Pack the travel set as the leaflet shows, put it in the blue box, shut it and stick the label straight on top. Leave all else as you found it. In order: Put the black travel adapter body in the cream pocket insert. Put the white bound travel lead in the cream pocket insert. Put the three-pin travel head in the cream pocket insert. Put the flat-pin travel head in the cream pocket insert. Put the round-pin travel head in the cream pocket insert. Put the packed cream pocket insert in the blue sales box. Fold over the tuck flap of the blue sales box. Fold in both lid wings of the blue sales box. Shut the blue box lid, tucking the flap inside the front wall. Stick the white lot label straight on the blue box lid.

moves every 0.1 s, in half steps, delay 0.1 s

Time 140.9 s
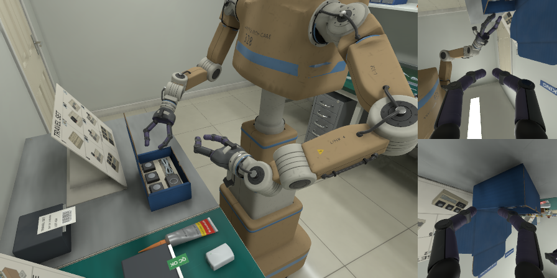C534 R443634444472556422594500466039t500472646i500528646e496597545 L491594396442506581419489443017t500519646i500486646e585560354

L469398435513496513500
L467400435509496511500
L464402434505498509500
L457410436496498504500
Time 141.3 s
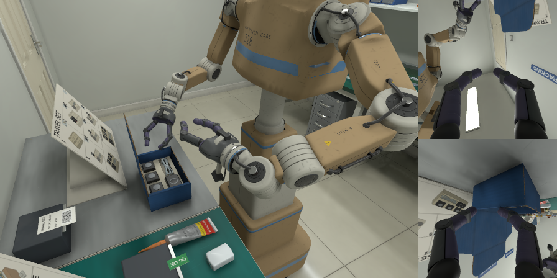C534 R443634444472556422594500466039t500472646i500528646e496597545 L483572381440496580421486440022t500519646i500481647e580555353

L447420442486498498500
Ri500506502 L438436453473500491500
L430456468464502484500
L424480488457502479500
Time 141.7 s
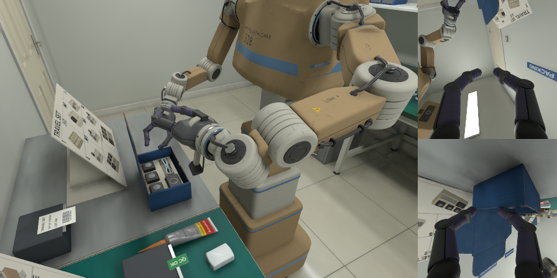C534 R443634444472556422594500466040t500472646i500528647e496597545 L470560370441512580420481444022t500519646i500481647e562538352

L425504510451504475500
L429532534451504475500
L437554551455502477500
L451572562461502478500
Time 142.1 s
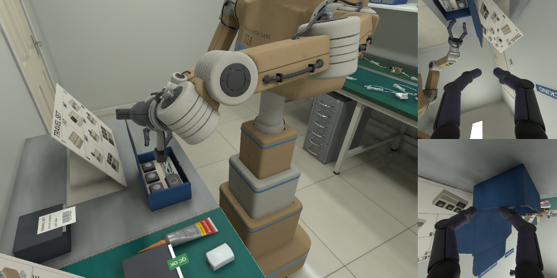C534 R443634444472556422594500466040t500472646i500528647e496597545 L455567375449547572414478453022t500519646i500481647e543525362

L463578565466502482500
L476572557474502485500
L485560548481502488500
L490544535485500492500
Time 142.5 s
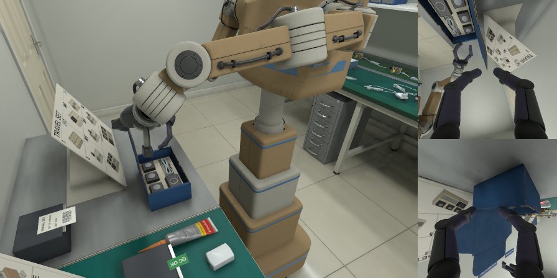C534 R443634444472556422594500466040t500472646i500528647e496597545 L449582386457565562411479459022t500519646i500481647e535525369

L495528525489500495500
L499512512
hold
hold
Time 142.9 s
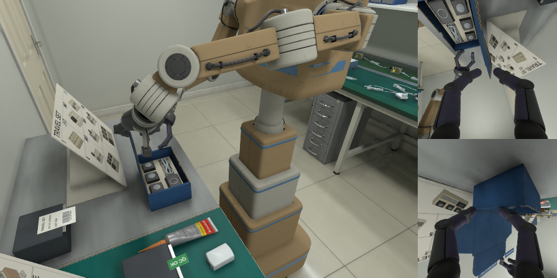C534 R443634444472556422594500466040t500472646i500528647e496597545 L448587389458569559411480460022t500519646i500481647e533525371

hold
Ri500505501 L499502506t500494500i500505500
L495508511
L490516517t500494500i500506500
L488522521t500494500i500506500
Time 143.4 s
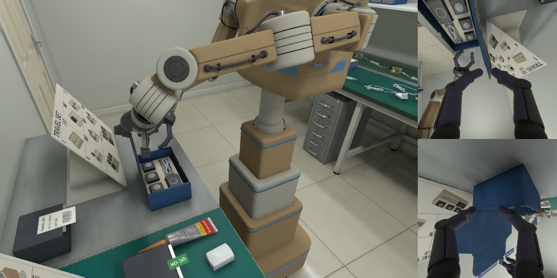C534 R443634444472556422594500466040t500472646i500528646e496597545 L446589391458569559411480460012t500514646i500486647e532527373

L490520519t500494500i500506500
L494512515498502502500t500494500i500506500
L499504508t500494500i500506500
L502500504500500500500t500498499i500502499
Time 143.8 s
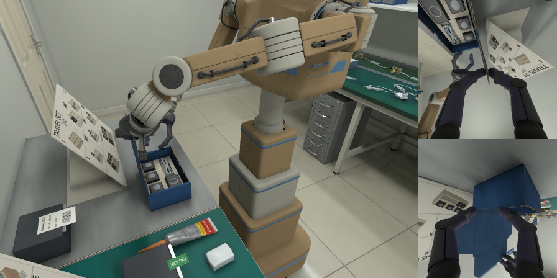C534 R443634444472556422594500466040t500472646i500528646e496597545 L444592393458569559410479461001t500508647i500491647e530529375

Ri500504502 Lt500493496i500511495
L502498504t500487492i500520489
Lt500482490i500525485
L504498502t500483491i500524486
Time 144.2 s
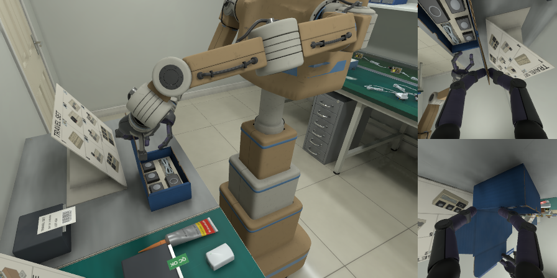C534 R443634444472556422594500466040t500472646i500528647e496597545 L444592394458569559410479461000t500507646i500492646e529530375

L506498503497500506500
L513500505494500515500
L519500508489500527500
L523502509484498538500
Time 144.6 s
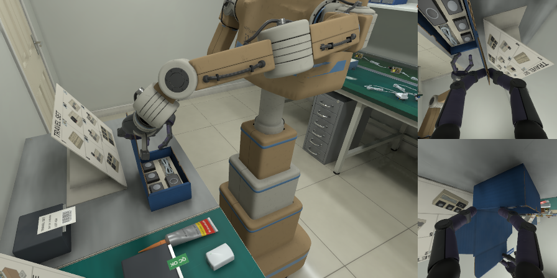C534 R443634444472556422594499466040t500472646i500528647e496597545 L446593394451567556413468462000t500507646i500493646e537530367

L527504511481498542500
L530504513481500544500
L530508513481500546500
L528512513479500549500
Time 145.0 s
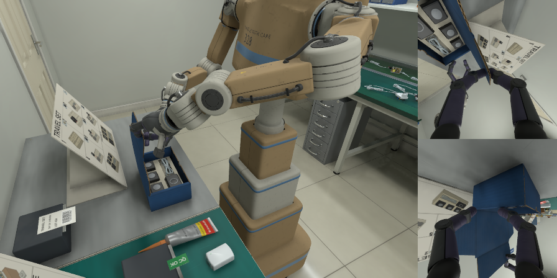C534 R443634444472556422594500466040t500472646i500528647e496597545 L451593397431555547429437469000t500507646i500493646e553536356

L527518511479500549500
L525528511479500547500
L521540508481498544500i500522488
L515552506481498544500e512572515
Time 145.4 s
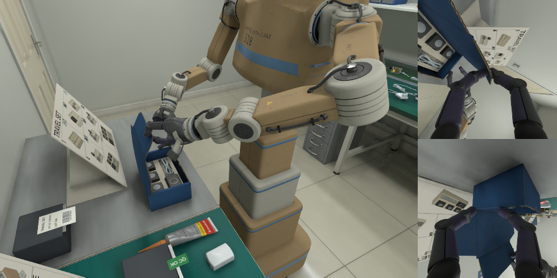C534 R443634444472556422594500466039t500472646i500528647e496597545 L455597399415535540455413480000t500509646i500494645e562547354

L504560502479498545500i500520490
L498560496479500545500
Ri500505501 L493554495479500543500
L491546495480498540500
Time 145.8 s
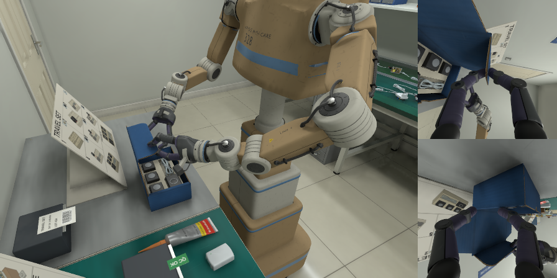C534 R443634444472556422594500466040t500472646i500528647e496597545 L455607398408512537485401493000t500508646i500494646e561563361

Ri500505501 L493534495485498532500
L498524496490498521500i500522488
L500516498
L502508500498498502500
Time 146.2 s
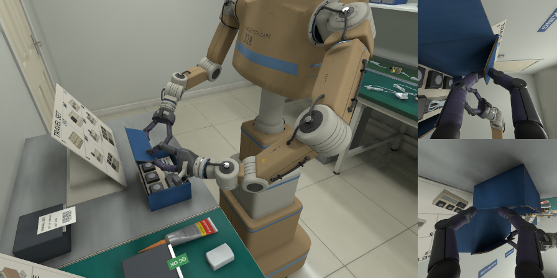C534 R443634444472556422594500466040t500472646i500529646e496597545 L453611398407498536502400500000t500507646i500493646e558573369

hold
hold
L502498500500500500500
hold
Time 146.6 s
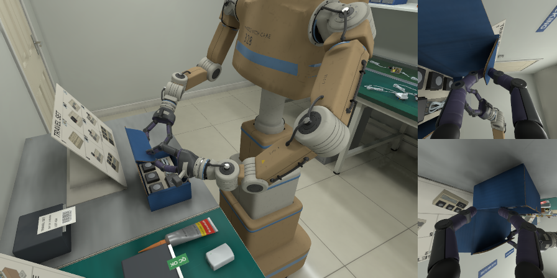C534 R443634444472556422594500466040t500472646i500528646e496597545 L453611398407497536503400501000t500507646i500493646e558574369

hold
Ri500504502
Rt500503500i500501501 Lt500484492i500521489
Rt500505500i500496501 L502504500t500493497i500510496
Rt500505500i500495500 L504506500t500501500i500499500
Rt500504500i500495500 L504508500500500498500t500503500i500497500
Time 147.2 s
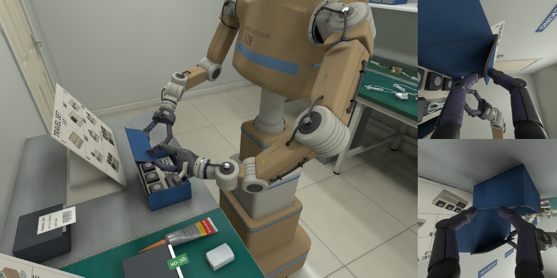C534 R443634444472556422594500466035t500475646i500527646e496597545 L453611398407497536503400500000t500508646i500493647e558574369

Ri500495500 Lt500504500i500495500
Ri500498500 Lt500511499i500487500
Rt500504499i500495499 Lt500511499
Rt500507498i500489498 Lt500510498
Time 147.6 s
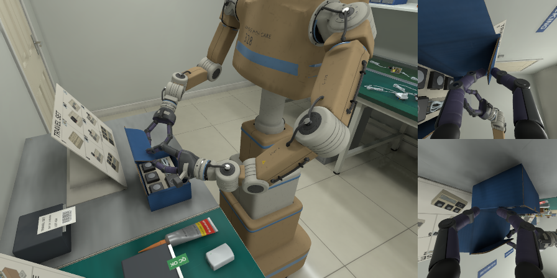C534 R444635444472556422594500466031t500478646i500525646e496597545 L453612397407498536502400500017t500519647i500485647e559574370

Rt500510497i500485496
Ri500485496
Ri500485496 Lt500498499
Rt500492503i500503503 Lt500496500
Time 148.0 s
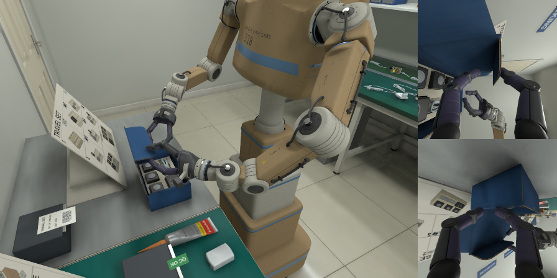C534 R443636444472557423594500466010t500488643i500514643e496597545 L453612397407498536502400500033t500528646i500479647e559574370

Lt500494500
Ri500509504 Lt500493500
Ri500505501 Lt500493499
Ri500506501 Lt500494499
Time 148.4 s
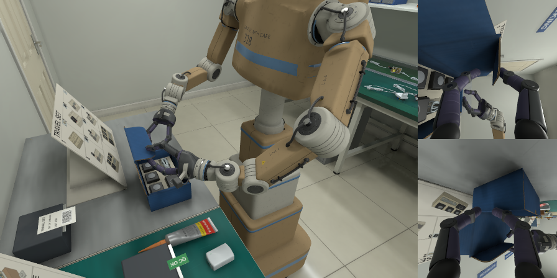C534 R443636445472557423594500466021t500479646i500517646e496597545 L453612397407498536502400500029t500525646i500479647e559574369

Rt500499500i500506501 Lt500494499
Ri500506502
Ri500507502
L502498502
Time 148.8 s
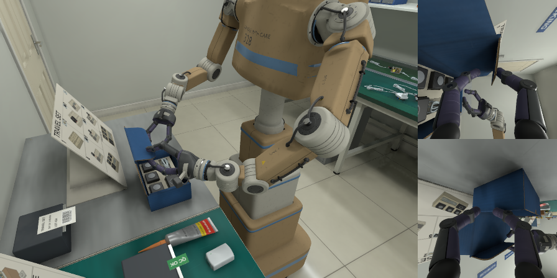C534 R443636445472557423594500466023t500479646i500518646e496597545 L453612397407498536502400500026t500522646i500479647e559574369

Ri500508502
L504496502
Ri500509502 L508496499
L516494496t500497500
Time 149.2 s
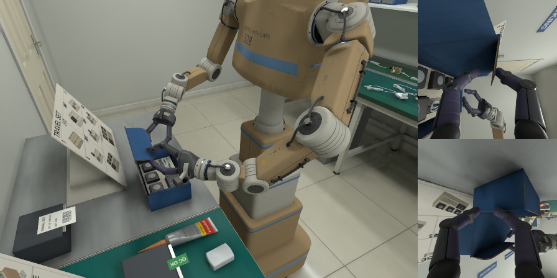C534 R443636445472557423594500466025t500478646i500520646e496597545 L454612397407498536502400501026t500521646i500479647e559573369

L523490493
L529490489498496500500
L531492488498492500500
L529496491498484502500
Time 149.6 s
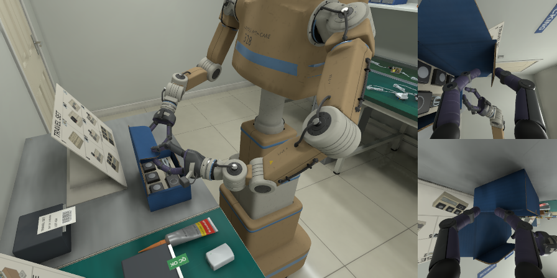C534 R443636445472557423594500466026t500478646i500521647e496597545 L459610395406499533502400502025t500521646i500479647e564571365

L525500491498474504500t500498499
L519504492498464502500t500499499
L515508492500454500500
L509508489502450500500
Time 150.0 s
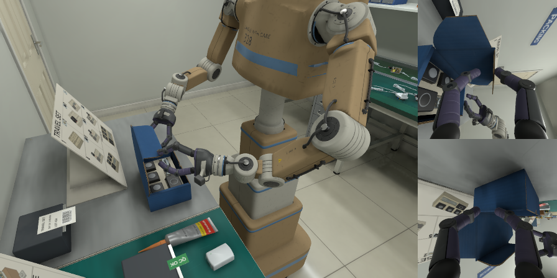C534 R443636445472557423594500466027t500478646i500522647e496597545 L463611392400498509503400503026t500522646i500479647e568576367

L507506487508446495500
L504498481513446490500
L504490477521450486500
L503482472528456479500t500501500e477504515
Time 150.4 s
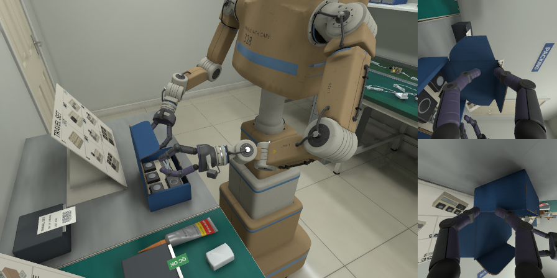C534 R443636445472557423594500466027t500478646i500522647e496597545 L464612387404506472496400494024t500520645i500479647e567583375

Ri500504502 L502478468533462474500
R502496500i500504501 L498472466539472471500t500502501
R502490502 L496470466545480471500
R500486504 L499472472540490475500
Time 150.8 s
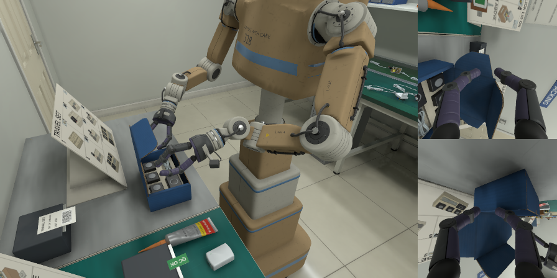C534 R443635445472557423594500466029t500478646i500524647e496597545 L464608379416535459480409465026t500522646i500479647e565578370

R496486504500500502500i500502501 L502474478530498481500e537480470
R495484507500498504500i500498500 L500478484524502483500e538506494
R493482507498498504500i500496499 L500482486524502483500
R487478510498496504500 L500484484526506483500
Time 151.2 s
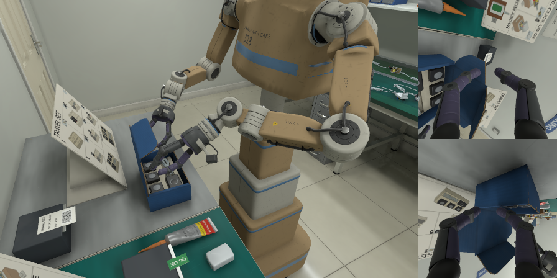C534 R442632446472556423594502467029t500478646i500524648e495596547 L463604375422552466470420447026t500522646i500479647e571577368

R479474512501492506500i500497499 L500490484526510483500
R475470515503490508500 L498494484528514483500e459498511
R470464515505486509500 L496494484532516482500e451470489
R459450515510478513500 L494494483538522480500
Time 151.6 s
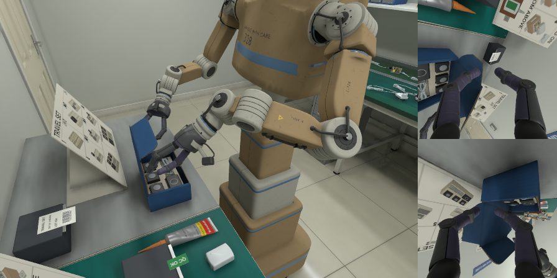C534 R437627448474556422596508474026t500478646i500521647e488593548 L463603371426566484457437436026t500522646i500479647e565578370

R451442512516472516500 L490496487544530481500
R452438505520468518500 L489504491542534483500e452432471
R463444496524470515500 L491510495537530488500e459430472
R481452488523476511500 L493512495527524493500e460440482
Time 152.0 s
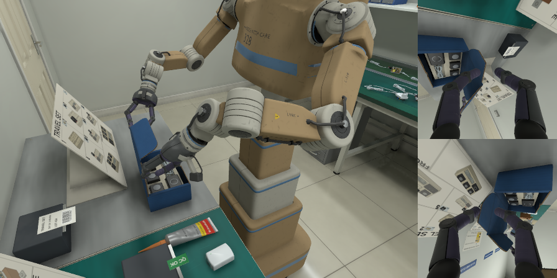C534 R427615449483564425597522497026t500478646i500521647e472580544 L460605370436574521436463432026t500522646i500479647e556566365

R494460485521482510500 L496512496520520496500
R502468484517488508500 L498512502514514496500
R506480485511492505500 L500510504508508497500
hold
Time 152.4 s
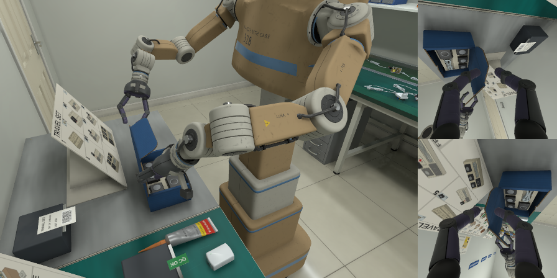C534 R427609445486572432596527510026t500478646i500521647e466571536 L459608369441572536428473436026t500522646i500479647e550559365

L502500504500500500500
hold
L502496504
hold
hold
